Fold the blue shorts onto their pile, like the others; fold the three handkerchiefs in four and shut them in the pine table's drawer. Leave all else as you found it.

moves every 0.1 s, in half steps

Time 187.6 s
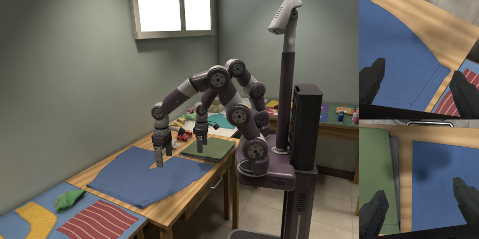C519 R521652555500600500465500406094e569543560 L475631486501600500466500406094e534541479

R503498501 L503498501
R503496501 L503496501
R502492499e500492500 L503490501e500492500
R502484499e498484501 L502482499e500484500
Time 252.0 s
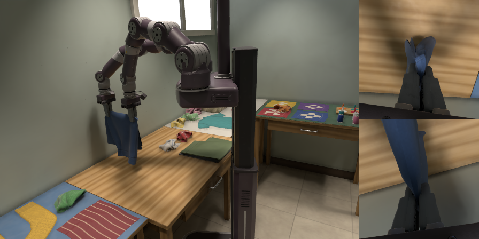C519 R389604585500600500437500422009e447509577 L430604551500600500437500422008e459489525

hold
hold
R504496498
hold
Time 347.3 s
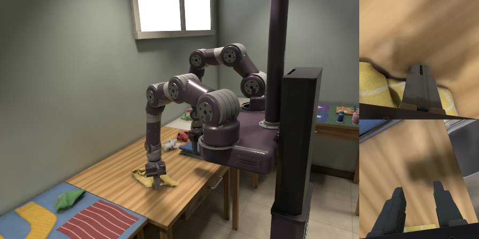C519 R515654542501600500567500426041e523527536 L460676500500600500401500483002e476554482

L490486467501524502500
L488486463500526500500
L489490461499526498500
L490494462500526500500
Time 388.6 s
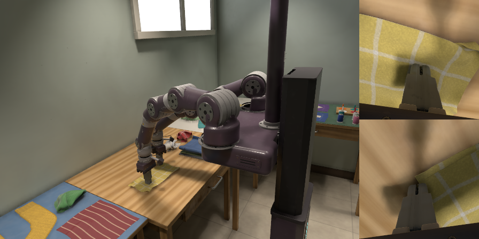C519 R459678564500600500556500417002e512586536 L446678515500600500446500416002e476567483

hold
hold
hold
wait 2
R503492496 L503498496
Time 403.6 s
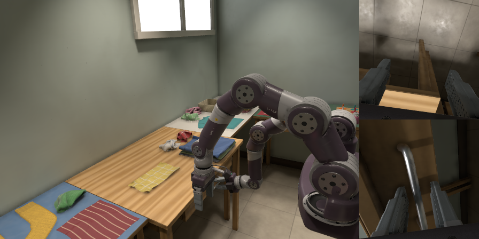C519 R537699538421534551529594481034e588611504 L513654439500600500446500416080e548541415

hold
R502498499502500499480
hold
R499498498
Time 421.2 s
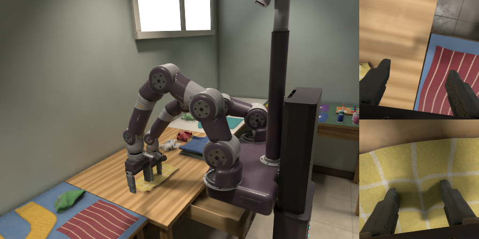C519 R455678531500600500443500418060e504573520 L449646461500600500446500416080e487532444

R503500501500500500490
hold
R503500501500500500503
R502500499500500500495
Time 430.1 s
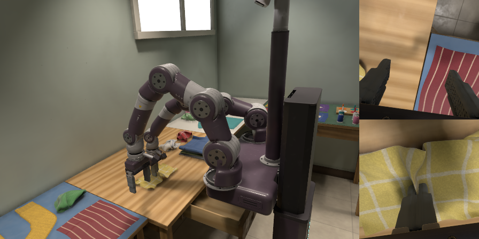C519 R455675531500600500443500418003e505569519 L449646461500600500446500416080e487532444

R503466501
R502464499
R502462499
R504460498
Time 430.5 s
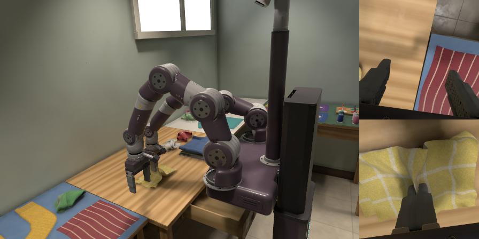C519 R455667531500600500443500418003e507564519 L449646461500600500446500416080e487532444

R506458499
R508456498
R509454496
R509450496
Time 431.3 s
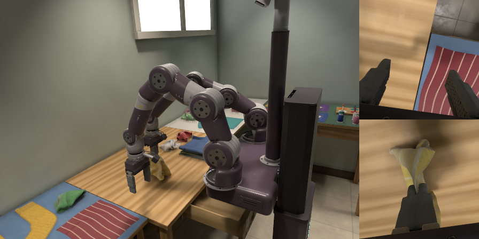C519 R458648529499600500443500418003e513549517 L449646461500600500446500416080e487532444

R505476497
R504486498
hold
hold
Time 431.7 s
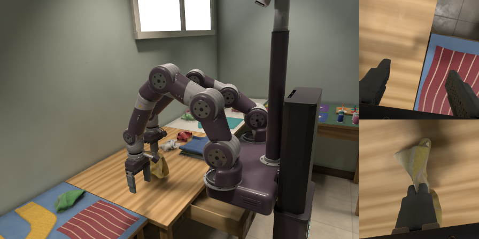C519 R458645529500600500443500418003e514548517 L449646461500600500446500416080e487532444

R503498501
hold
hold
hold
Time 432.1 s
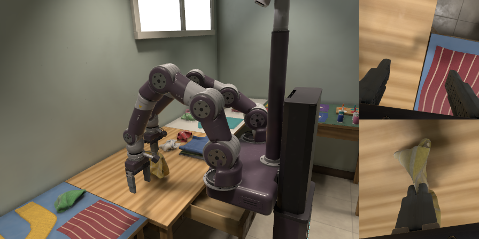C519 R458645529500600500443500418003e514548517 L449646461500600500446500416080e487532444

hold
hold
hold
hold
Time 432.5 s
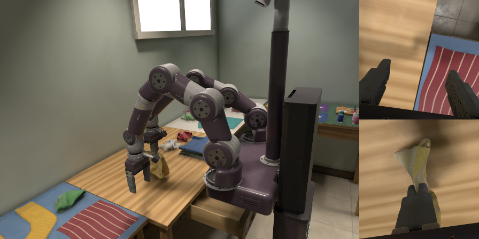C519 R458645529500600500443500418003e514548517 L449646461500600500446500416080e487532444

hold
hold
L500500504501506502500
L497502508503514501500
L495504512505522502500
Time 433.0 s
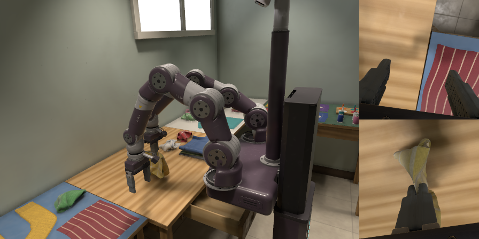C519 R458645529500600500443500418003e514548517 L448646462500600501442500418080e486533445

L494506514507528501500
L492508515507530501500
L490506516508530503500
L491506518508528503500
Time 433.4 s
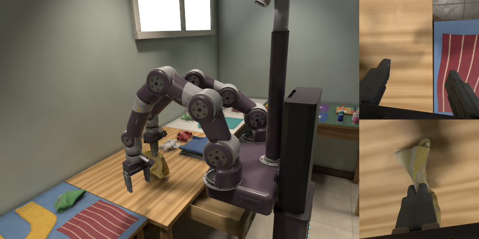C519 R458645529500600500443500418003e514548517 L446648465500600506426504433080e484535445

L493506517508528503500
L492508515508530503500
L492508515506530504500
L493506517506530504500
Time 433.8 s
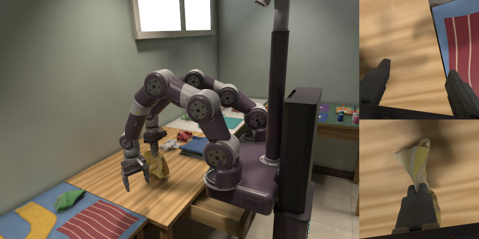C519 R458645529500600500443500418003e515548517 L444650468500599512414506449080e482537446

L493506517507530501500
L493506517507530501500
L492506515508530503500
L495506516508530503500
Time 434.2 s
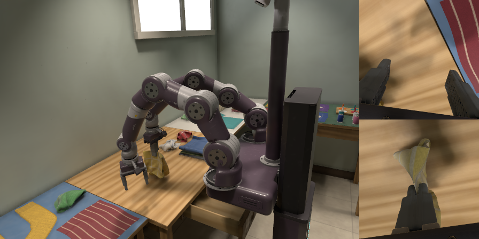C519 R458645529500600500443500418003e515548517 L442652472502599516405507471080e479540446

L493506517508528503500
L493508517508528503500
L494508514508530503500
L493506517508530503500
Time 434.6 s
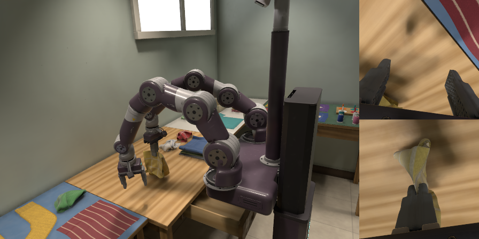C519 R458645529500600500443500418003e515548517 L440654476506597522400507497080e477544447

L493506517507530501500
L495506516507530501500
L494506514508528503500
L494506514508528503500
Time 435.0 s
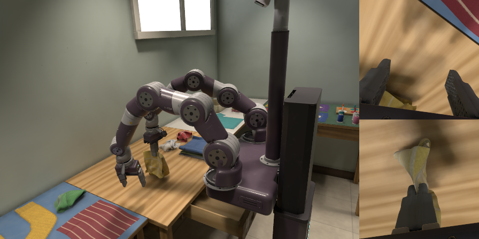C519 R458645529500600500443500418003e515547517 L438656480510596525402505520080e474548448

L495506516508530503500
L493506517508530503500
L492506515508528503500
L496506513505526502500
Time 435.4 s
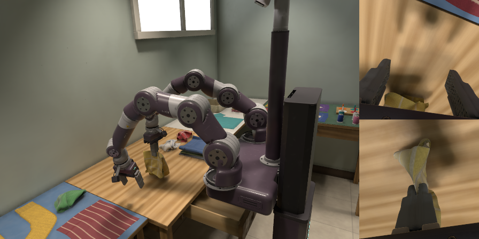C519 R458645529500600500443500418003e515547517 L436658483515595528409502542080e471552449

L496504511505522502500
L497504508505518502500
L499502507504512503500
hold
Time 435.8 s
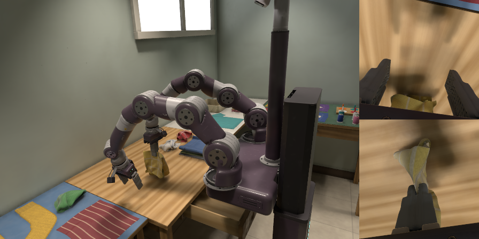C519 R458645529500600500443500418003e515547517 L435659485518594529415500553080e469555450

hold
L502498499500500500500
hold
L502496499
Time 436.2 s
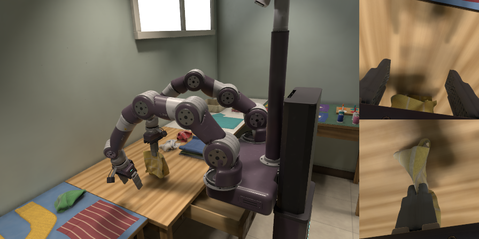C519 R458645529500600500443500418003e515547517 L435659485518594529416500554080e469555450

R507496496 L505492493496494502500
R512492492 L512484483493488504500
R516486487500498500500 L517476471490484503500
R520484486 L517472462487480504500
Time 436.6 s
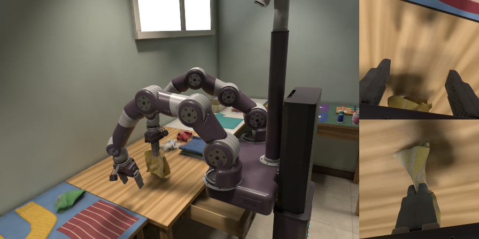C519 R460643527500600500443500418003e516545516 L437656481514596525411501546080e472550449

R519484484 L518470460484476504500
R519484484500498500500 L521468461484474504500
R519486484 L520468459482476504500
R521486483 L520468459482476504500
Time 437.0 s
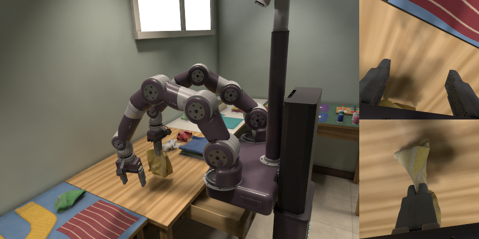C519 R463640524500600500444500417003e519541513 L440650473507598517405502531080e479541446

R519484484500498500500 L520468459482476504500
R519484484 L521470461484476504500
R517484485 L518472464484478504500
R516488487 L515476468486482503500
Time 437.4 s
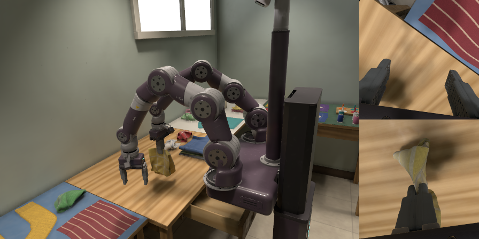C519 R467637520499600501445500417003e522537511 L444643463501600505401500511080e486534443

R512490492499498498500 L513480476490486503500
R508492494 L510486484492490502500
L507492492
hold
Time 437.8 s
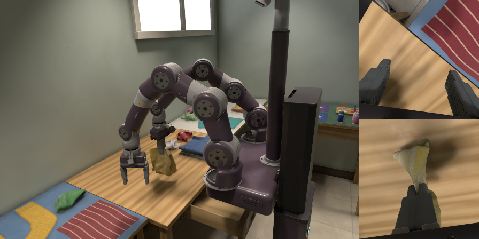C519 R468636518500600500446500416003e523536511 L446641460500600500400500505080e489532442

L502498499
hold
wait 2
B496500500
B485500500
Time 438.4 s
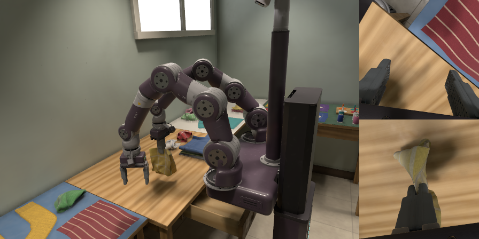C519 R468636518501600500446500416003e524536510 L446641460500600500400500505080e489532442

B472500500
B460500500
B450500500
B443500500
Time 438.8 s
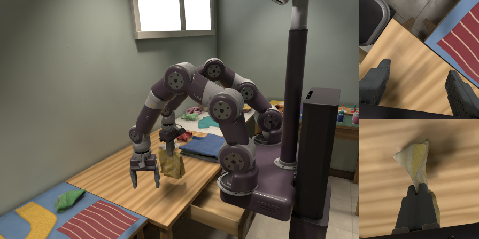C519 R483636509500600500446500416003e538535501 L460641451500600500400500506080e503531432

B438500500
B437500500
B439500500
B443500500
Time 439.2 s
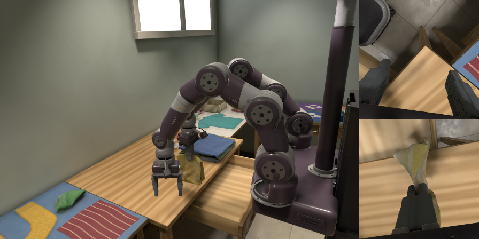C519 R505636494500600500446500416003e560536487 L483641436500600500400500506080e525532418

B449500500
B458500500
B470500500
B483500500
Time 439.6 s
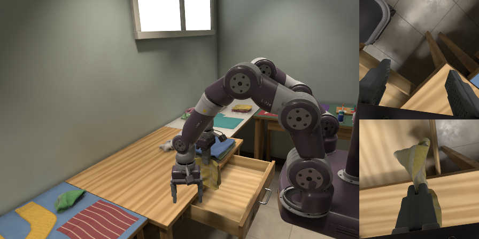C519 R521636484500600501446500416003e575536476 L499641426500600501400500506080e541532408

hold
hold
hold
hold
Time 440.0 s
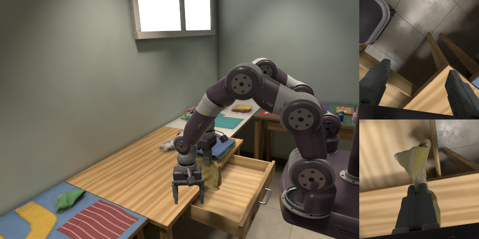C519 R521636484501600500446500416003e576536476 L499641426500600500400500506080e542532407

hold
hold
hold
hold
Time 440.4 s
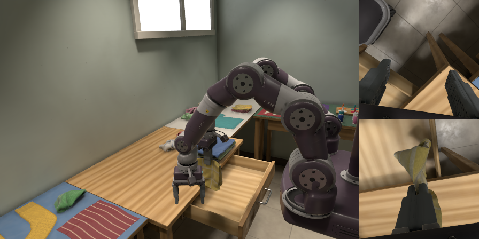C519 R522636483500600500446500416003e577536476 L499641425500600500400500505080e542532407

hold
hold
hold
hold
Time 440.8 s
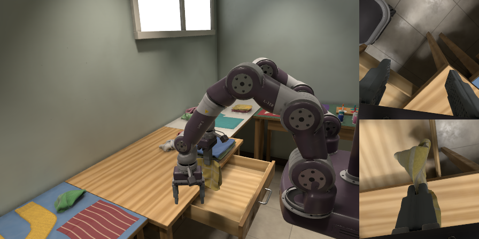C519 R522636483500600500446500416003e577536476 L499641425500600500400500506080e542532407

hold
hold
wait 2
R508508498495500503500
R512518496490500507500
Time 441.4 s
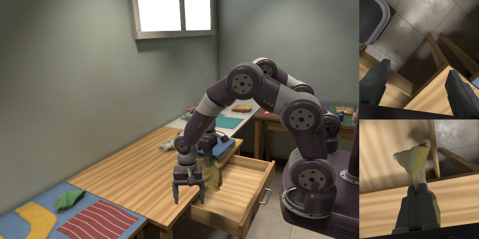C519 R522637483499600498446497416003e577536476 L499641425500600500400500506080e542532407

R517530494485500510500
R521538492479500513500
R520542495477500516500
R520542495477500516500
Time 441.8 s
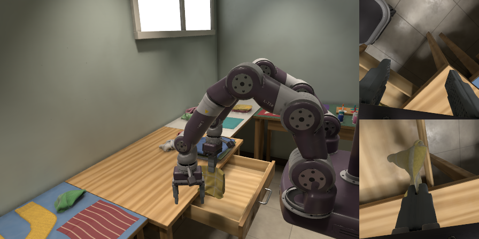C519 R526645482491598485447482417003e577537480 L499641425500600500400500506080e542532407

R518542496478500513500
R516542496478502513500
R514544497479502515500
R512544496480500514500
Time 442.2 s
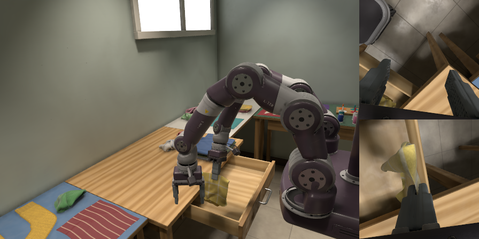C519 R529656481479592467449461423003e576542487 L499641425500600500400500506080e542532407

R511546495482500513500
R509546496481500512500
R508544498482500513500
R508544498482500513500
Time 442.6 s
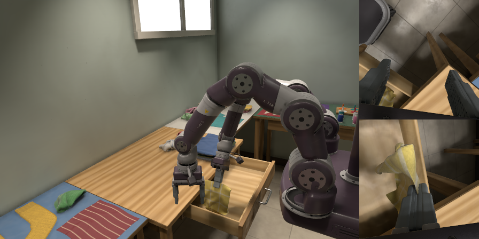C519 R530667480471585455454447429003e574553494 L499641425500600500400500506080e542532407

R506540499484500513500
R507534501485500510500
R507530505488500508500
R509526509
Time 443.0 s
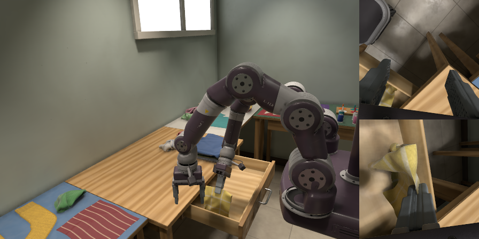C519 R531674481466578448457438434003e573563500 L499641425500600500400500506080e542532407

R510524511496502502500
R511522513496502502500
R511520517497500504500
R513520518497500504500
